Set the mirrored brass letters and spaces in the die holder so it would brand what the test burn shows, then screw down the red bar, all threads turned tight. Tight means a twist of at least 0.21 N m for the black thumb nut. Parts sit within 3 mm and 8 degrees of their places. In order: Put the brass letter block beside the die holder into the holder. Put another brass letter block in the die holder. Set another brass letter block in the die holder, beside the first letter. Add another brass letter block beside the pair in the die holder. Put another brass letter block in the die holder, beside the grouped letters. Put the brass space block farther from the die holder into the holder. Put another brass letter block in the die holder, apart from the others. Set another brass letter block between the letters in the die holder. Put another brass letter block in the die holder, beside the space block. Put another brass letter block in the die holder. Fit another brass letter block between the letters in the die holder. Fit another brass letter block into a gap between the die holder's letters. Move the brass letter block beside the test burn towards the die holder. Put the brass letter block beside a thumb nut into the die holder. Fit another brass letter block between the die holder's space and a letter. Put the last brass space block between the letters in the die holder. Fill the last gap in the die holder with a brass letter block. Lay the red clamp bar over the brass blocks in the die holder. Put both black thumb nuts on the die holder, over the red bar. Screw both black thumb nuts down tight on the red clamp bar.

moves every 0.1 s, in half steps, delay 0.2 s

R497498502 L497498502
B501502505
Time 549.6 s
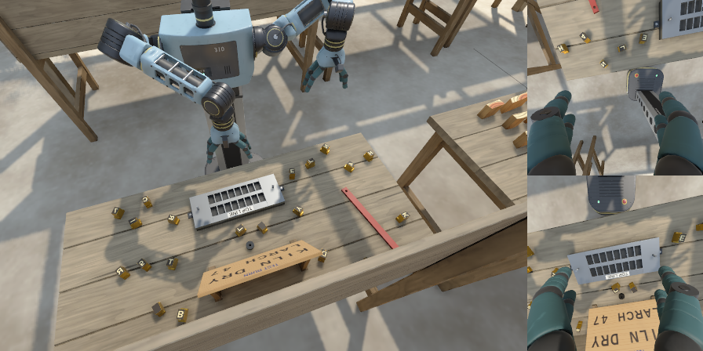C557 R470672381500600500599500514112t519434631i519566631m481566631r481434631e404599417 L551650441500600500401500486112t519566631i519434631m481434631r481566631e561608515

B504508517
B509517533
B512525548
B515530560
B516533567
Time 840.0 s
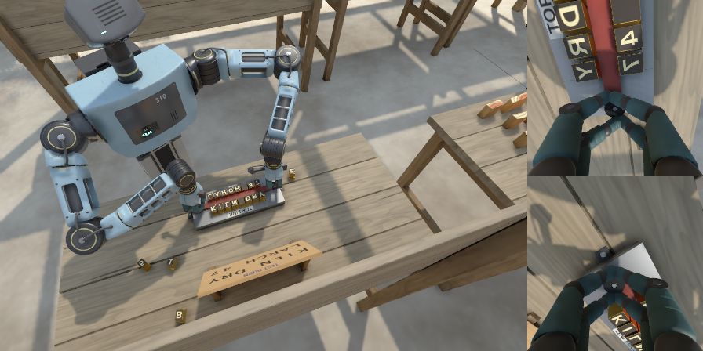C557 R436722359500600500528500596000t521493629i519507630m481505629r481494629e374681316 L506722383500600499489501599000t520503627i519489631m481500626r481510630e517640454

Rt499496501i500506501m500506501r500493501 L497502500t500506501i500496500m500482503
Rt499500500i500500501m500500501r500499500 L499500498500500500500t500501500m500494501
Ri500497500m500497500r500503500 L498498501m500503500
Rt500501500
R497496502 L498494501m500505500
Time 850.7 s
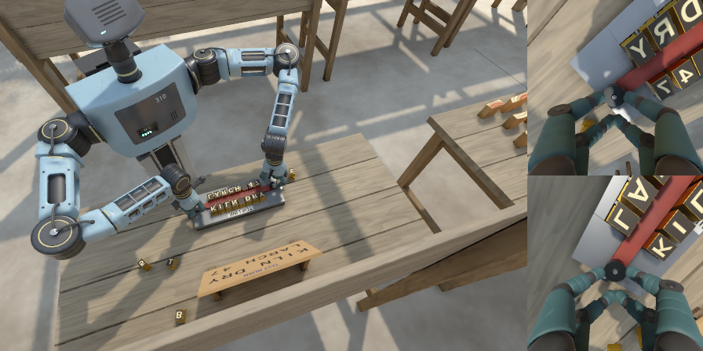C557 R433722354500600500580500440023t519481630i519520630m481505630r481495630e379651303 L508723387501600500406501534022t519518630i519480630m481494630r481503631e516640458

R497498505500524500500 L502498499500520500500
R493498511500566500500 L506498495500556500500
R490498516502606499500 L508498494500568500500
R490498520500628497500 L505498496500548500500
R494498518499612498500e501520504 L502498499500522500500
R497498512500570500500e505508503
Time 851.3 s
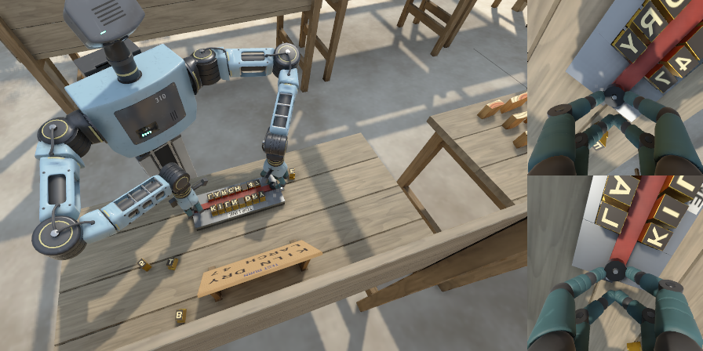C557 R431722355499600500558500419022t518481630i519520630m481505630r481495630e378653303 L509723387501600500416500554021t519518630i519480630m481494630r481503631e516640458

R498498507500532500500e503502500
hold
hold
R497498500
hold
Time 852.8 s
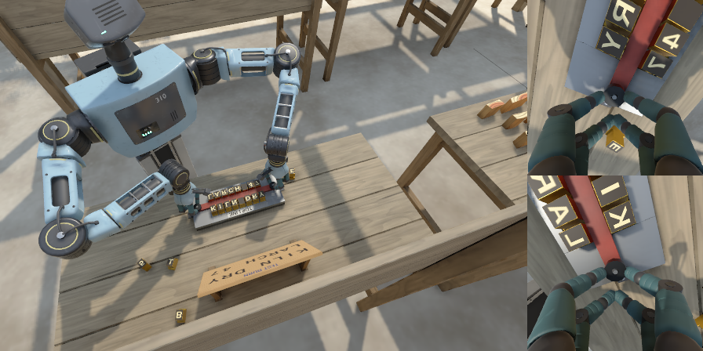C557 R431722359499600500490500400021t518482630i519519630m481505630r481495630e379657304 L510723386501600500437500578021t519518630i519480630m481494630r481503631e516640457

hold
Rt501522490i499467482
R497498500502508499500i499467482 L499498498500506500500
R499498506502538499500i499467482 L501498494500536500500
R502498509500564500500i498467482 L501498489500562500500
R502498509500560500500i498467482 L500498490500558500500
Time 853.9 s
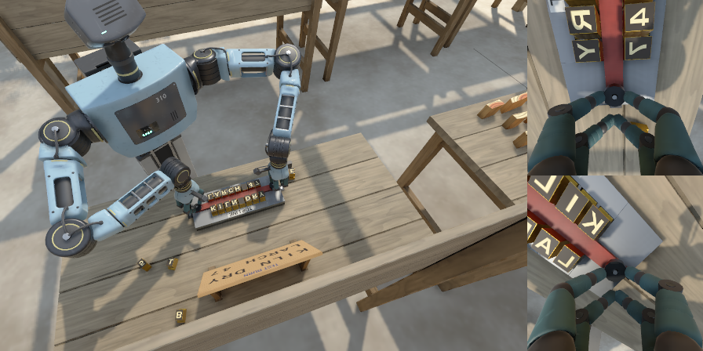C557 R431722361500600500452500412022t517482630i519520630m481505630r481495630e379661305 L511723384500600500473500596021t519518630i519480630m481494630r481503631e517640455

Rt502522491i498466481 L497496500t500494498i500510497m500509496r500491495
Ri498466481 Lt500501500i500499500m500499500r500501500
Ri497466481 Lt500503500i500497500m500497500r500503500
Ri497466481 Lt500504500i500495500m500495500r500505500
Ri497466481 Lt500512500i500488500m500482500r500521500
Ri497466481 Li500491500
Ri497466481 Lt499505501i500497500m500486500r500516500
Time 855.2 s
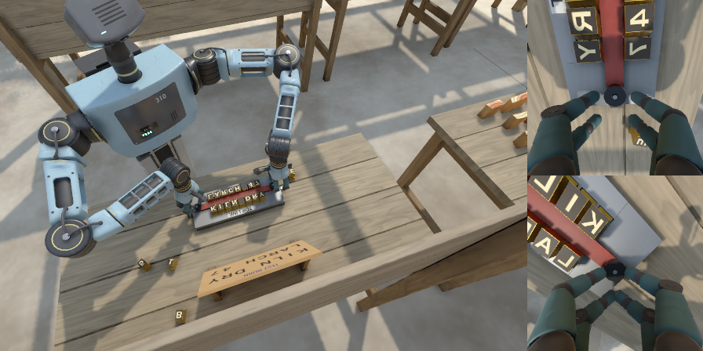C557 R431722361500600500452500412022t518482630i519520630m481505630r481495630e379661305 L511722384500600500473500596039t518528631i519472631m481473631r481527631e517639455

Ri496466481
Ri496466481
Ri496466481
Ri496466481
Ri496466481
Ri496466481
Ri496466481 Lt500499500m500501500r500498500
Ri496466481 L492498499i500501500r500499500
Ri496466481 L488496497
Ri496466481 L479492496
Ri496466481 L476490496
Ri495466481 L476490496
Ri495466481 L479492496500494500500
Ri495466481 L486496498500458500500
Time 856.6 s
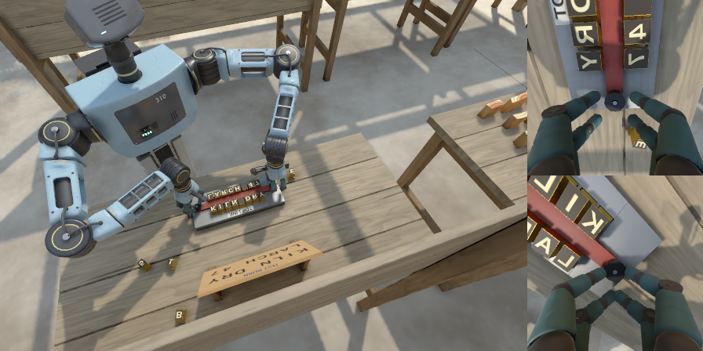C557 R431722361500600500452500412022t518482630i519520630m481505630r481495630e379661305 L508721383500600500473500596038t518527631i519473631m481474631r481526631e517639455

Rt502522491i495466481 L492498499500416500500
Ri495466481 L496498501500386500500e502500499
Ri495466480 L498498501498376501500
Ri495466480 L499500506498372501500
Ri495466480 L500502510498378501500
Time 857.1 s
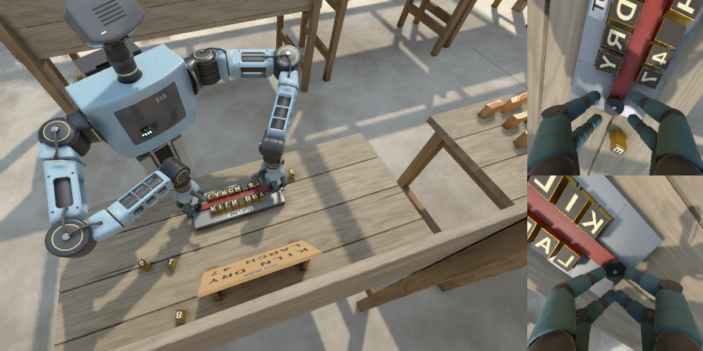C557 R431722361500600500452500412022t518481630i519520630m481505630r481495630e379661305 L506721383501600500431500573038t518527631i519473631m481474631r481526631e517640454

Ri495466480 L501506517500414500500
Ri495466480 L500508523t500495500i500505500m500505500r500494500
Ri495466480 L502508522
Ri495466480 L501506517500496500500t500495500i500505500m500505500r500494500
Ri495466480 L499504511t500495500i500505500m500505500r500494500
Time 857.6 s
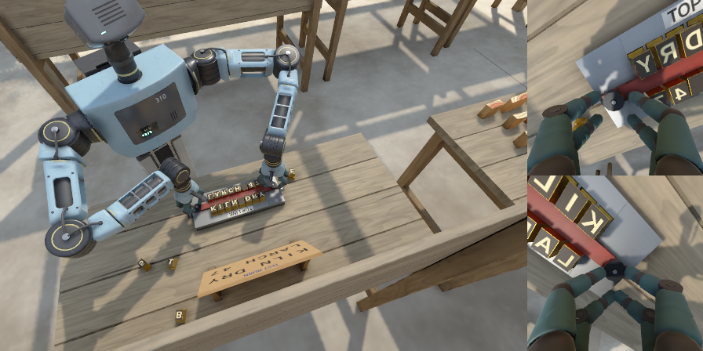C557 R431722361500600500452500412022t518481630i519520630m481505630r481495630e379661305 L506722385500600500401500516036t518526631i519474631m481474631r481525631e517641457

Ri495466480 Lt500495500i500499500m500505500r500494500
Ri494466480 Lt500497500m500505500r500494500
Ri494466480 Lt500500499m500505500r500494500
Ri494466480 Li500501500m500505500r500494500
Ri494466480 Li500501500m500505500r500494500
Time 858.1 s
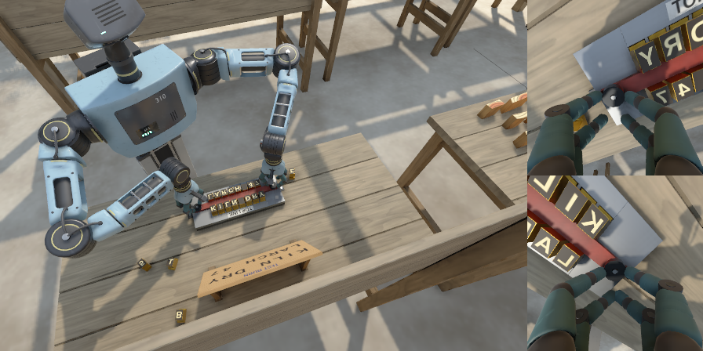C557 R431722361500600500452500412022t518481630i519519630m481505630r481495630e379661305 L506723387500600500401500514028t518519632i519475631m481483631r481515631e516641459

Ri494466480 Lm500505500r500494500
Ri494466480 Lt500501500m500505500r500494500
Ri494466480 Lm500505500r500495500
Ri494466480 Lm500505500
Ri494466480 Lm500505500
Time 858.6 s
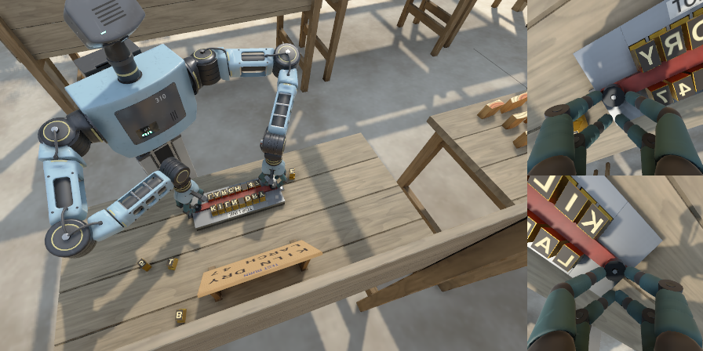C557 R431722361500600500452500412022t518481630i519519630m481505630r481495630e379661305 L507723387500600500401500514029t518521631i519475631m481490631r481507631e516641459

Ri494466480 Lt500496499i500507498m500506497r500493496
Ri494466480 Lt500487495i500522492m500519489r500479488
Ri494466480 Lt500479491i500533485m500529480r500468478
Ri494466480 Lt500478490i500536482m500532477r500466475
Ri494466480 L499498498499506498500i500535482
Ri494466480 L503498498499536498500
Ri494466480 L506498495500564500500e502490493
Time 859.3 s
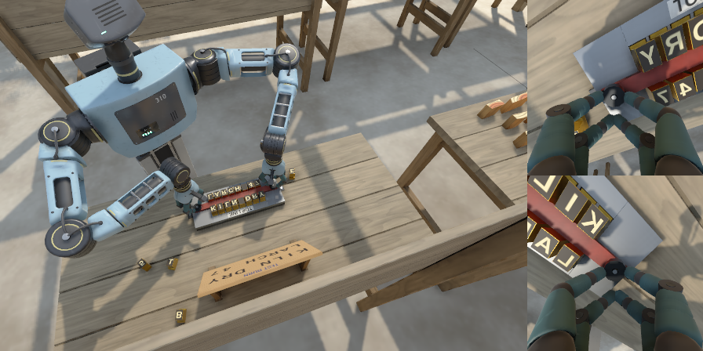C557 R431722361500600500452500412022t518481630i519520630m481505630r481495630e379661305 L507723388500600500401500514023t518518630i519479631m481494630r481503631e516641459

Ri494466480 L506498495500558500500
Ri494466480 L502498496500534500500
Ri494466480
Ri494466480
Ri494466480
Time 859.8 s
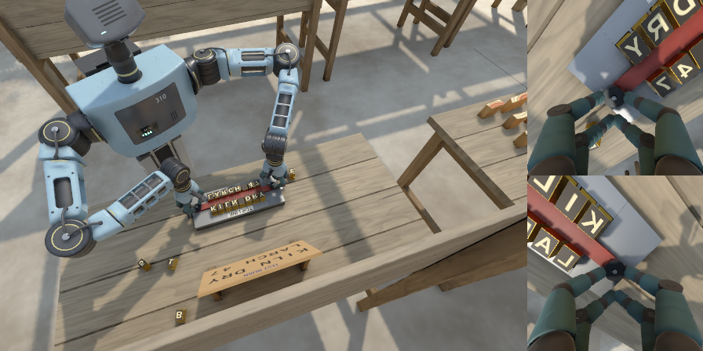C557 R431722361500600500452500412022t518481630i519519630m481505630r481495630e379661305 L508723387500600500410500543022t518518629i519480630m481494630r481503631e516640458

Ri494466480 L497498500500508500500
Ri494466480 L503498498500536500500
Ri494466480 L506498495500564500500
Ri494466480 L506498495500558500500
Ri494466480
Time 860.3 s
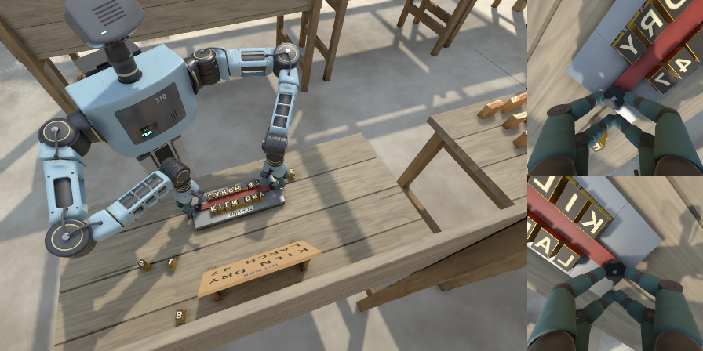C557 R431722361500600500452500412022t518481630i519520630m481505630r481495630e379661305 L509723387500600500415500553022t519517629i519480630m481494630r481503631e516640458

Ri494466480
Ri494466480 L497498500500504500500
Ri494466480
Ri493466480
Ri493466480 L497498500500506500500
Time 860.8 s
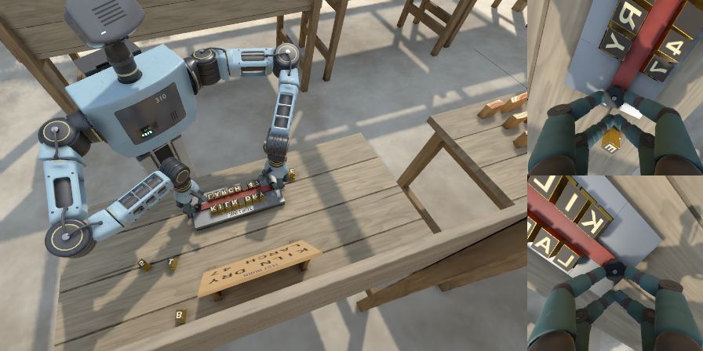C557 R431722361500600500452500412022t518481630i519520630m481505630r481495630e379661305 L509723386500600500428500569021t519517629i519480630m481494630r481503631e516640457

Ri493466480 L502498496499536498500
Ri493466480 L504498492500564497500
Ri493466480 L504498492502560499500
Ri493466480
Ri493466480
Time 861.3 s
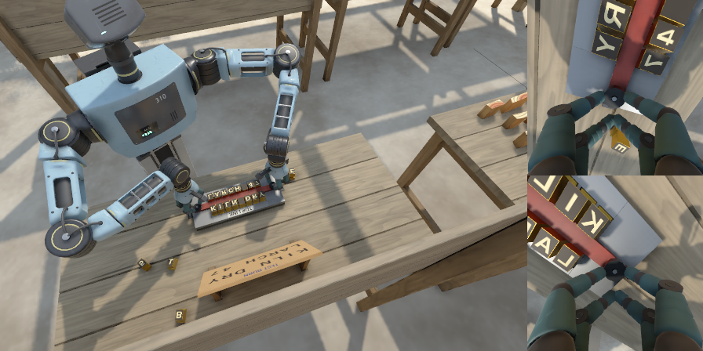C557 R431722361500600500452500412022t518481630i519520630m481505630r481495630e379661305 L510723385501600500445501584021t519518629i519480630m481494630r481503631e517640457

Ri493466480
Rt501521491i493466480 L498498501
Ri493466480 L498498501500508500500
Ri493466480 L499498496500538500500
Ri493466480 L501498492500564500500
Ri493466480 L501498492500560500500
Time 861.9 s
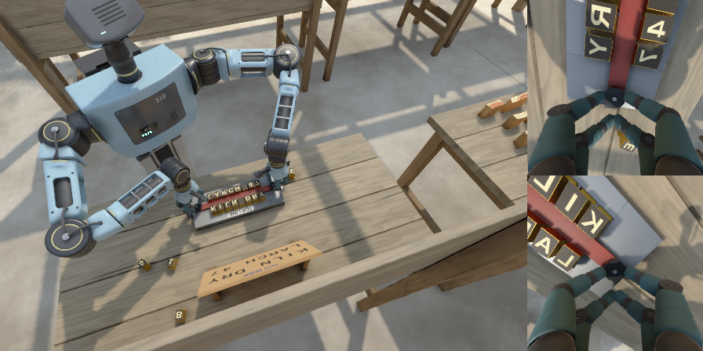C557 R431722361500600500452500412022t518481630i519519630m481505630r481495630e379661305 L510723385501600500453500588021t519518629i519480630m481494630r481503631e517640456

Ri493466480
Ri493466480
Ri493466480 Li501533482
Ri493466480 Li501532482
Ri493466480 Lt500484494i501525488m500525484r500474483
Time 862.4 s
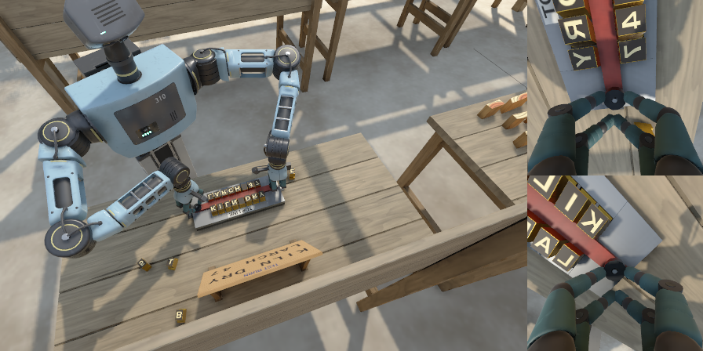C557 R431722361500600500452500412022t518481630i519519630m481505630r481495630e379661305 L510723383501600500483500599021t519518629i519481630m481494630r481503631e517640455

Ri493466480 Lt500495498i500509497m500509496r500491495
Ri493466480 Lt500501500i500499500m500499500r500501500
Ri493466480 Lt500503500i500497500m500497500r500503500
Ri493466480 Lt500504500i500495500m500495500r500504500
Ri493466480 Lt499512501i500489500m500482500r500521500
Ri493466480 Lt499514501i500489500
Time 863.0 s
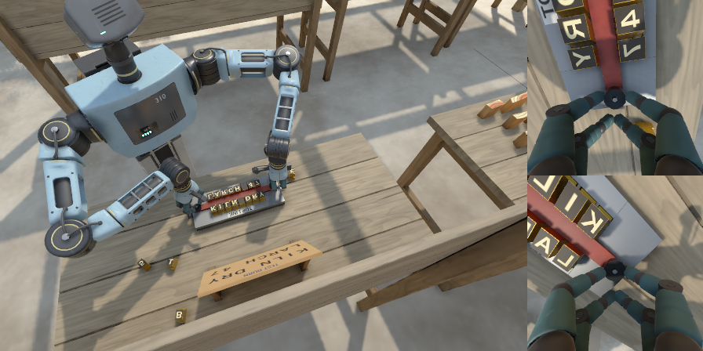C557 R431722361500600500452500412022t518481630i519519630m481505630r481495630e379661305 L510723383501600500484500599027t519521630i519478630m481491631r481506631e517640455

Ri493466480 Lt499507501i500496500m500486500r500517500
Ri493466480 Lt500498500i500502500
Ri492466480 Lt500495500
Ri492466480
Ri492466480
